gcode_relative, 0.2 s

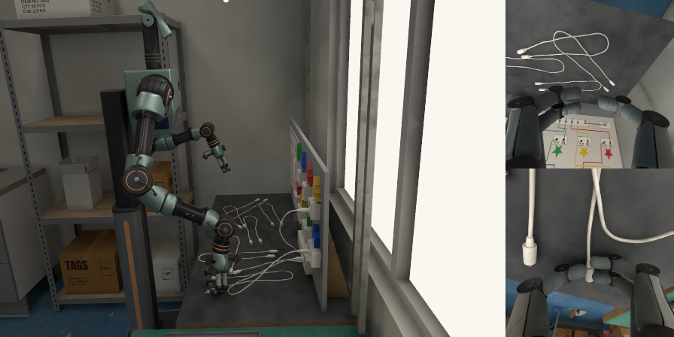R 230 -464 1, -24 -11 -97, 43 -90 0, 4, tips 0 -13 129, 12 8 128, -12 10 131. L 333 262 220, 38 0 -93, 0 100 0, 21, tips 0 20 129, 12 -19 131, -12 -19 131. Base. Camera 254 -1572 740, 11 96 -27, 99 -12 -3

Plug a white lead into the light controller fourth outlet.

T1 G91 G1 X0.0 Y-0.4 Z9.4 A0.0 B0.0 C0.0 S0.0
T1 M100 (thumb) 0.0 -0.8 1.1
T1 M100 (index) 0.0 1.1 0.9
T1 M100 (middle) 0.0 0.3 0.9
T2 G91 G1 X0.3 Y-0.1 Z-0.1 A0.0 B0.0 C0.0 S21.5
